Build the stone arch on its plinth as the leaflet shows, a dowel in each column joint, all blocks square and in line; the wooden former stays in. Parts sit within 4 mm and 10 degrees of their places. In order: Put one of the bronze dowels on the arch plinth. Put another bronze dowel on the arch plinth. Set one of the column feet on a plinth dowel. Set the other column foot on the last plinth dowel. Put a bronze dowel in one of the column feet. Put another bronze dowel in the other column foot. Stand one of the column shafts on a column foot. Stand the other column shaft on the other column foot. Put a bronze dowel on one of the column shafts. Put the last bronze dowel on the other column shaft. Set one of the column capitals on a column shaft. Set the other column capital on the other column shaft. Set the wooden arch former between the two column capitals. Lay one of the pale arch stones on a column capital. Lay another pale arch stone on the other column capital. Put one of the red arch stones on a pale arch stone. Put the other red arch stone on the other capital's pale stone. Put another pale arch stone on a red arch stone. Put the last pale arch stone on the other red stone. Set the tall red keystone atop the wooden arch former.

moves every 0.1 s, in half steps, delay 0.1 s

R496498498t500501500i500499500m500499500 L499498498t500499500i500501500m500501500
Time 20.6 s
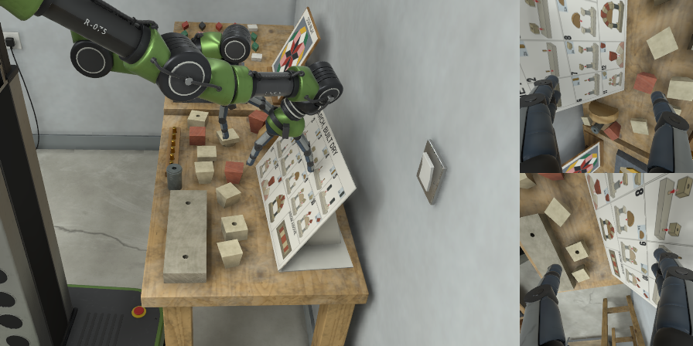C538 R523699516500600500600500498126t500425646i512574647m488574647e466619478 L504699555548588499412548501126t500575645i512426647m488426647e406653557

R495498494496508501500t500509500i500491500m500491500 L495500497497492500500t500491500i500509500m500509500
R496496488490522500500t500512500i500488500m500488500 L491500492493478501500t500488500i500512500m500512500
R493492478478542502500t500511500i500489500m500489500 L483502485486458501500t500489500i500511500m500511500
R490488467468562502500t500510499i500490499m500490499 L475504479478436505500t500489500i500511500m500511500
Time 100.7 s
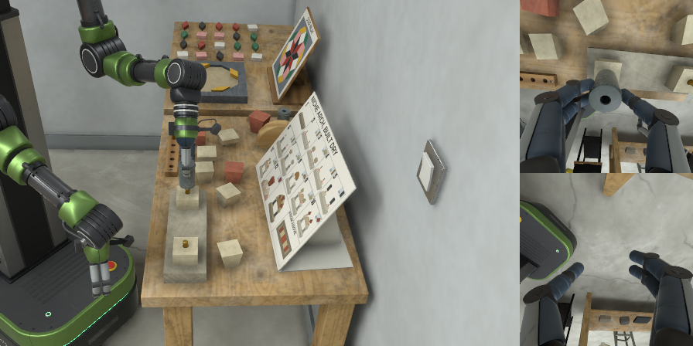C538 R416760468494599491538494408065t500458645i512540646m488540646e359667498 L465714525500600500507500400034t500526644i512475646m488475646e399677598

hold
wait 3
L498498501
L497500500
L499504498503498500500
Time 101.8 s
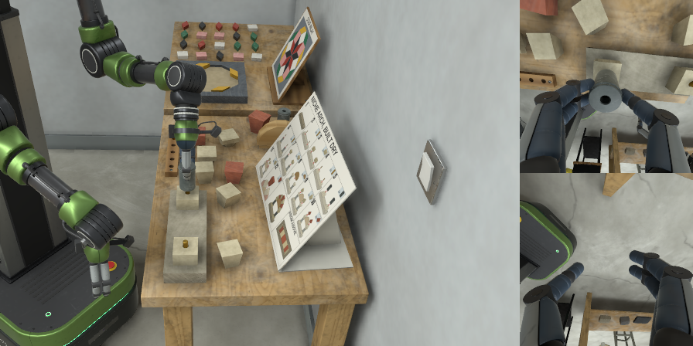C538 R416760468494599491538494408065t500458645i512540646m488540646e359667498 L465716524500600501508501400034t500526644i512475646m488475646e400676598

L498510501
L497512502
L498510501
L498512501
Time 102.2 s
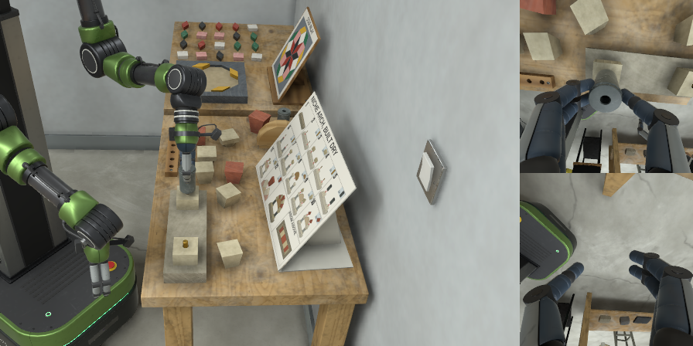C538 R416760468494599491538494408065t500458645i512540646m488540646e359667498 L465718524500600502508502400034t500526644i512475646m488475646e400676598

L497510500500500500500
L498512501
L498510501
L498508501
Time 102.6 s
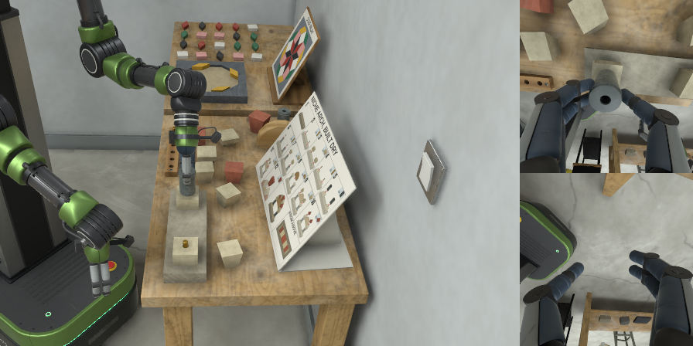C538 R416760468494599491538494408065t500458645i512540646m488540646e359667498 L465720524500600502508502400034t500526644i512475646m488475646e399677598

L498504501
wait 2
L498500501t500490498i500509498m500509498
Lt500497499i500503499m500503499
Lt500501500i500499500m500499500
Lt500502500i500498500m500498500
Lt500503500i500497500m500497500
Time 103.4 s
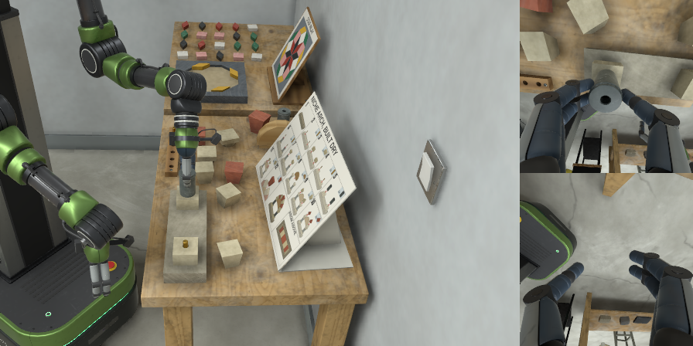C538 R416760468494599491538494408065t500458645i512540646m488540646e359667497 L465721524500600502508502400037t500528645i512474646m488473646e399677598

Lt500504500i500496500m500496500
Lt500507500i500493500m500493500
Lt500505501m500495500
hold
hold
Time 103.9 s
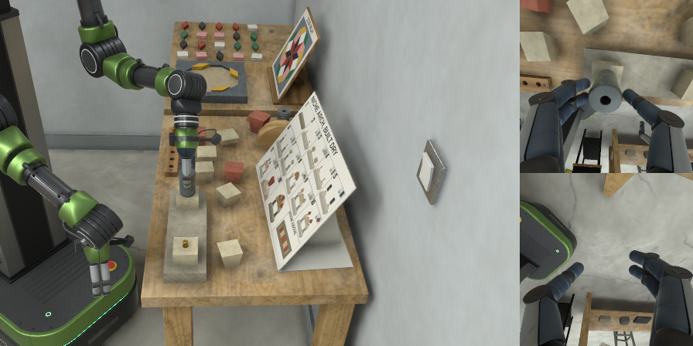C538 R416760468494599491538494408065t500458645i512540646m488540646e359667497 L465721524500600502508502400050t500534645i512468646m488467647e399677598

Lm500499500
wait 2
L497482500
L500462503t500502500i500498500m500498500
L511436517498494504500
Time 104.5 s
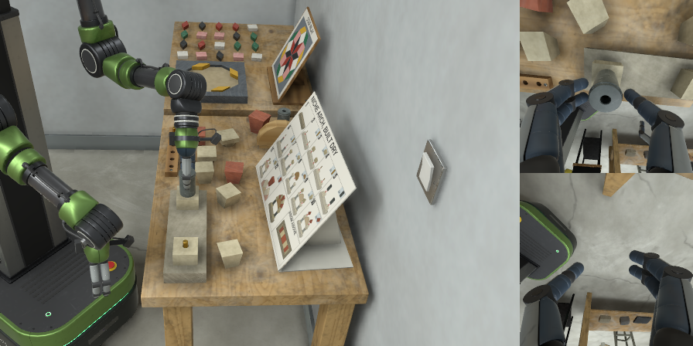C538 R416760468494599491538494408065t500458645i512540646m488540646e359667497 L465719524500600502508502400051t500535646i512466646m488466646e399677598

L525422539497484510500
L549426576498472514500
L571444610500462516500
L586468636502454516500
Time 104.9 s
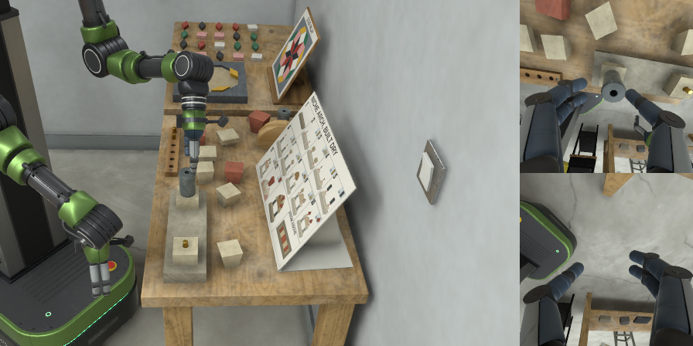C538 R416760468494599491538494408065t500458645i512540646m488540646e359667497 L469710531495600500516501401054t500536646i512465646m488465646e401676598

L595484649506452513500
L596496654507452509500
L597504655508452507500
L595510657508452504500
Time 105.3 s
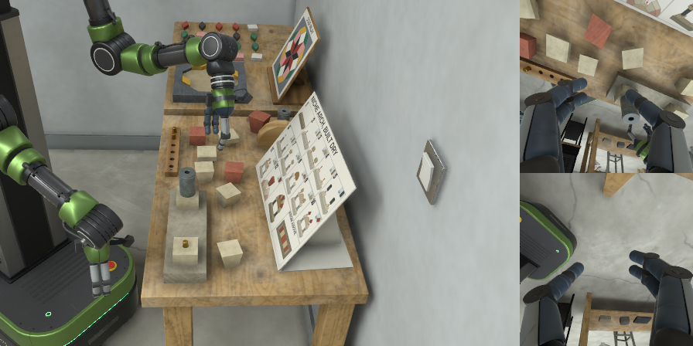C538 R416760468494599491538494408065t500458645i512540646m488540646e359667497 L485707556488599500543505410054t500536646i512465646m488465646e407675602

L595512657510452503500
L594514658508452501500
L592516656509454498500
L592516656506454495500
